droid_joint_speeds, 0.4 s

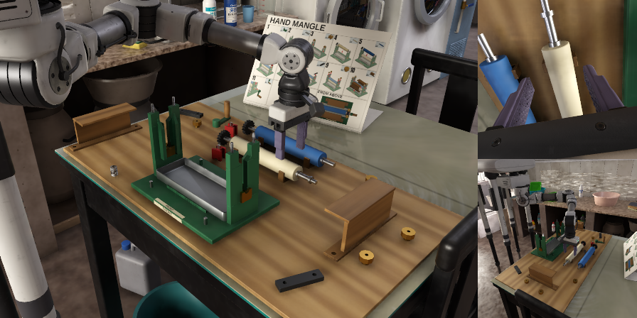R joints -34 93 100 99 89 80 25, 741 -133 91, 1 0 -100, -100 -1 -1, 62. Torso joints 662. Base. Camera -7 -757 609, 59 64 -49, 73 -68 0

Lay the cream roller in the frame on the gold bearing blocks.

[-0.31, 0.00, 0.06, 0.12, 0.04, -0.06, 0.18, 0.43, 0.000, 0.000, 0.000, 0.000]
